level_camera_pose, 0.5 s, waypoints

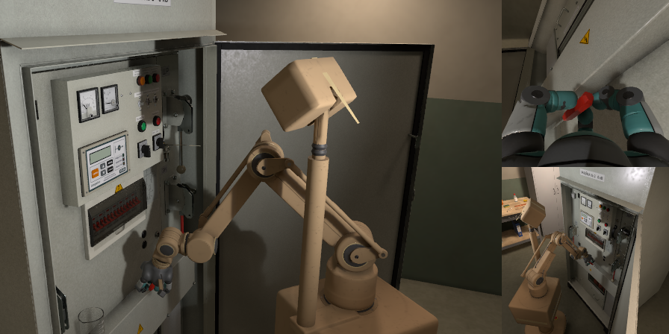R -309 860 1356, -36 89 28, -90 -41 12, 20, tips 0 -23 108, 18 10 107, -16 9 108. Camera 920, 1 31 95, 100 -3 0
R423715589464589528410459512020t500500500i500500500m500500500

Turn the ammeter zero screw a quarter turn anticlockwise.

R423684589464589528409459512006t500511491i492491492m506493491
